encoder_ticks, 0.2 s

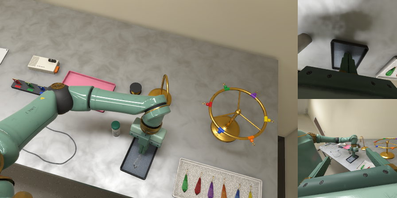R joints 38 30 6 102 -98 110 -80, 468 -202 293, 1 100 -7, 100 -1 -7, 110. L joints 64 35 -62 88 -142 122 36, 474 179 19, -28 -17 -94, 52 -86 0, 1. Torso joints 279. Camera 261 -53 897, 34 38 -86, 82 -57 7
2480,2394,2111,3213,930,3305,1132,110,2780,2444,1339,3045,433,3434,2458,1,279

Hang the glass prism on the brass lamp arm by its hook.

2480,2394,2111,3213,930,3305,1132,110,2780,2444,1339,3045,433,3434,2458,0,279
